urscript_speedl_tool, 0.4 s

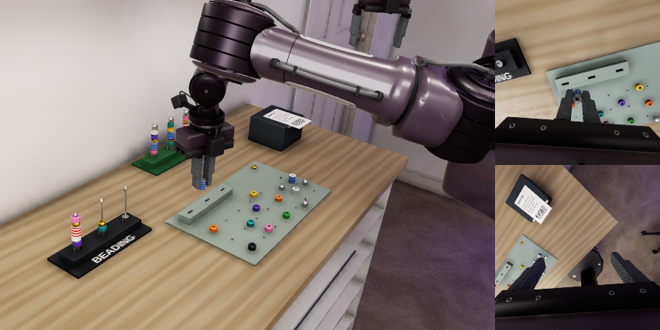R 346 300 1258, 0 100 0, 97 0 24, 110. L -36 539 921, 0 100 1, 78 -1 62, 15. Base. Camera 1509, 5 47 88, 99 -11 0

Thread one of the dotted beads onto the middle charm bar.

speedl(in_tool([0.000, 0.001, 0.000, 0.00, 0.00, 0.00]), a=5) # right
rq_move(0) # right
speedl(in_tool([0.017, -0.211, -0.070, 0.01, -0.01, -0.55]), a=5) # left
rq_move(255) # left
set_base([0.000, 0.000, 0.000])
